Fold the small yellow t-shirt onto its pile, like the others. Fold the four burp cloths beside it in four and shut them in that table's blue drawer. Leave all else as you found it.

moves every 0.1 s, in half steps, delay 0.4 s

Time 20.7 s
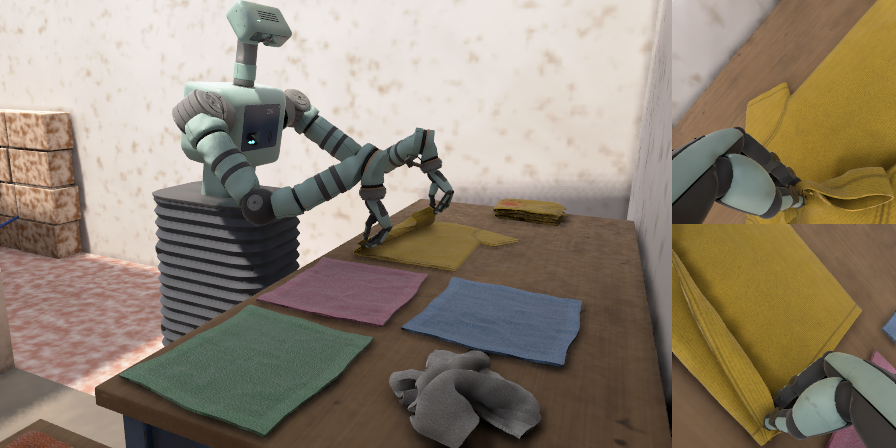C514 R520589576453585523576552462000t513532605i519543606m503543606e453566573 L573583636479597511413477544000t512469605i518459605m503460605e522557701

R498502500500500502500 L500514500
L498506500500500500500
hold
hold
hold
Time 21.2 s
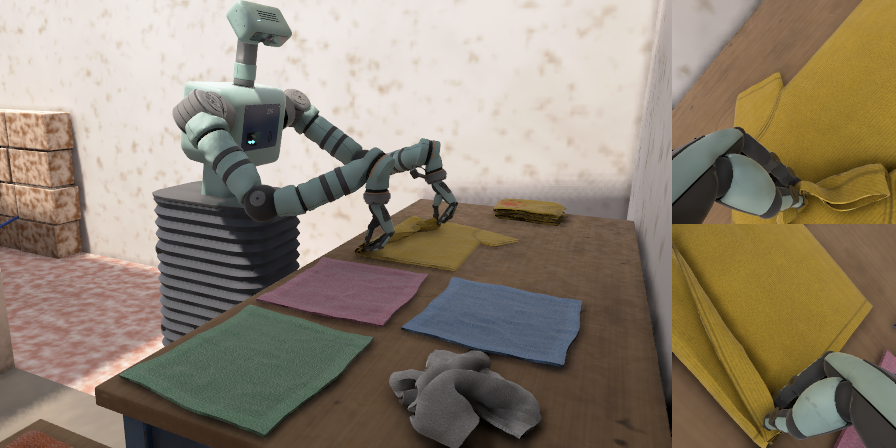C514 R521591576449582526574557463000t513532605i519543606m503543606e455564571 L575590635477597512413475543000t512469605i518459605m503460605e522557699

hold
L499496502
R497494503
hold
R496496501 L496496501
hold
Ri495471482
hold
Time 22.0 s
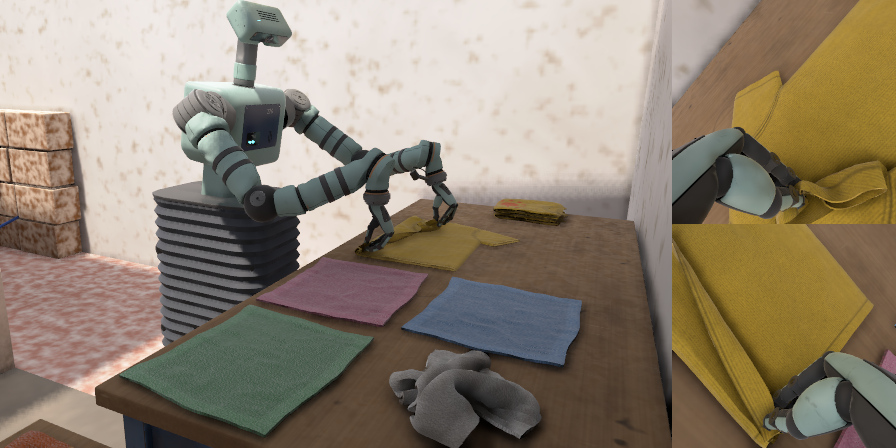C514 R521591576449582525574557463000t513532605i519543606m503543606e455564571 L576591635477597512414475543000t512469605i518459605m503460605e522557699

R498496500500500502500
R502496500 L497496503
R504496499 L495498503
R505496497 L495500503
R507496496 L494498501
R505496497 L494498501
R501496498500500498500 L495498503
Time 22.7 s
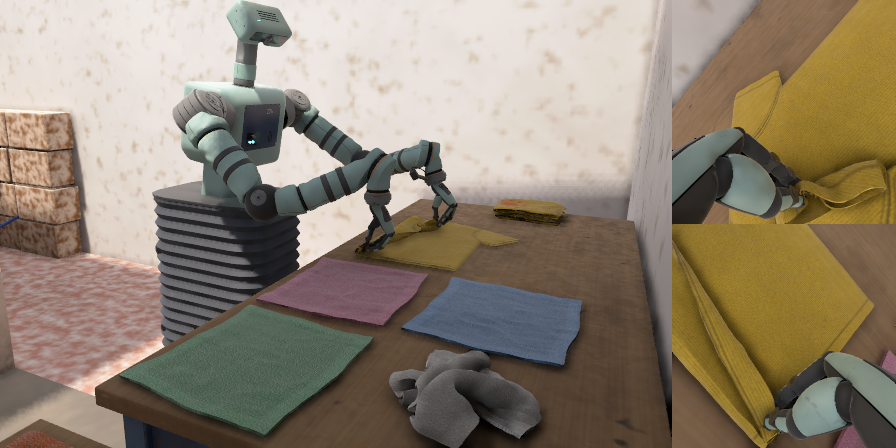C514 R521591576448582526573558463000t513532605i519543606m503543606e455563571 L575591635477597512413475543000t512469605i518459605m503460605e522557699

R500496500
hold
hold
Lt507459474
Rt505537478i496476486m502489493 Lt506464479i496523486m501510493
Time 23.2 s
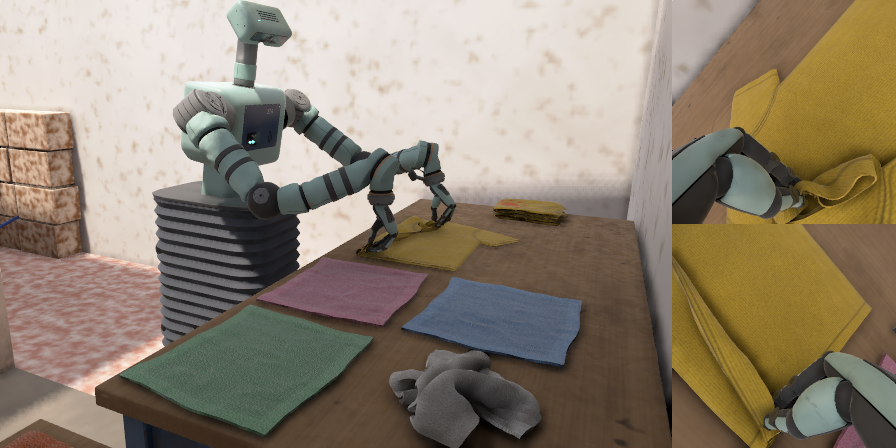C514 R523591575449582525573557463000t513532605i519543606m503543606e457562571 L574592636477597512413475543000t512469605i518459605m503460605e521558700

Rt502516492i499496497m501502498 Lt503484492i499505496m500496498
Rt500491499i499513500m500516500 Lt501508499i500484501m500482500
Rt500483500i499514499m501518500 Lt501516500i500481501m500478501
Rt500479500i499520499m502518500 Lt501520500i499478499m500479500
Rt500486500i499513499m501509500 Lt500514500i499487499m500490500
Rt500495500i500506500 Lt500505500i499495499
Li500501500m500501500
hold
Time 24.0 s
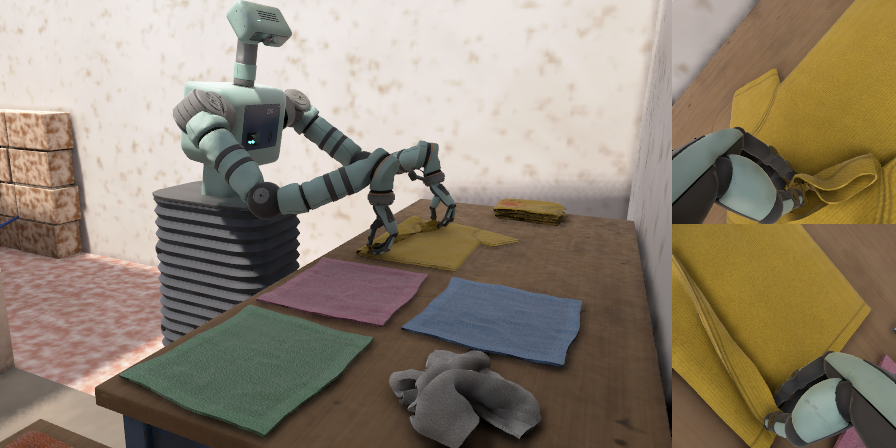C514 R523591575449582525573557463005t513532604i518549606m502551605e457562572 L574592636477597512413475543004t512468603i518452605m503451605e521558700

Rm500499500 Li500501500
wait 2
R498494500500500498500 L500496500
R501492498496500493500 L501494498497500497500
R507492496493500487500 L507492494496500491500
R509494496492500484500 L511494495495500489500
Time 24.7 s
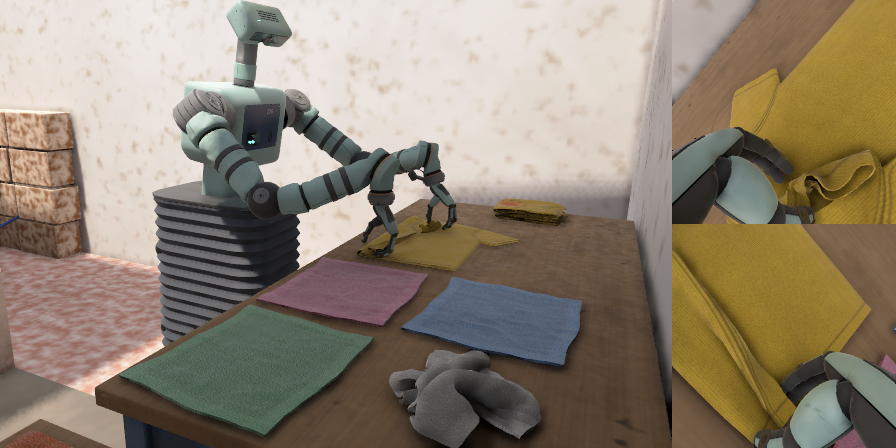C514 R523591575449582525573557463035t513516605i518563605m504562605e457562572 L574592636477597512413475543035t513485604i518437605m503437605e521558700

R511494495491500482500 L513494495495500489500
R513494495491500482500 L515496494495500489500
R513494493491500482500 L516496492493500489500
R515496492491500480500 L516496492494500491500
R515496492491500480500 L516496492496500491500
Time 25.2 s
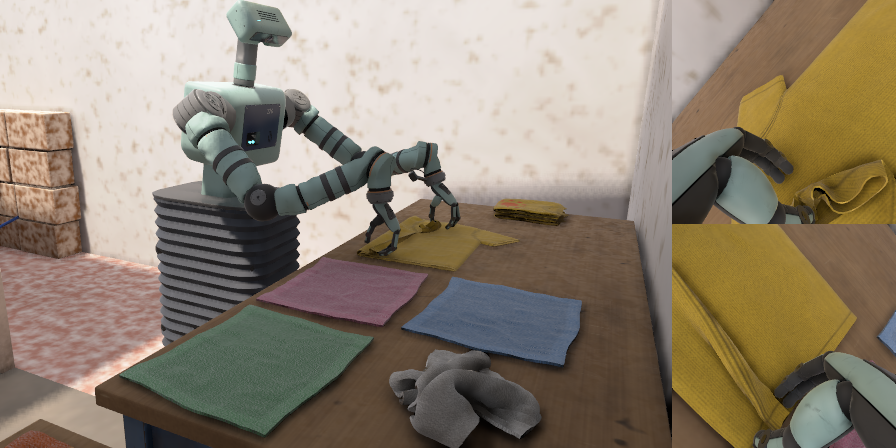C514 R526591573458588521579547460034t513516605i518563605m504562605e455563571 L577591634483598509412481544035t513484604i518437605m503437605e521558700

R516494492491500480500 L516494492495500489500
R518494491490500478500 L520492491495500489500
R520494491488500478500 L522492490496500491500
R520492489489500480500 L520492489496500493500
R520492491491500482500 L516492492496500493500
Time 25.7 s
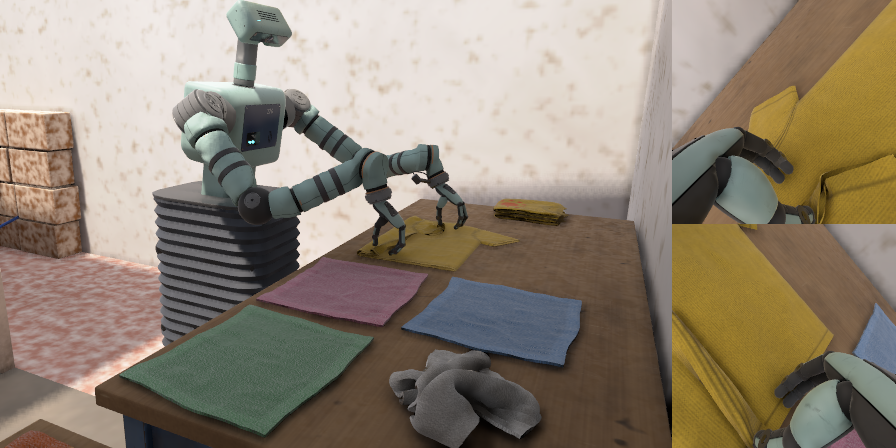C514 R531590571475596513586528457034t513516605i518563605m504562605e452565569 L582591631492600504411492545035t513484604i518437605m503437605e522557700

R516490492495500487500 L511488495
R513488493496500491500 L506484499
R513484495496500493500 L503482497
R511478495497500495500 L502478500
R509472496499500494500 L502472500
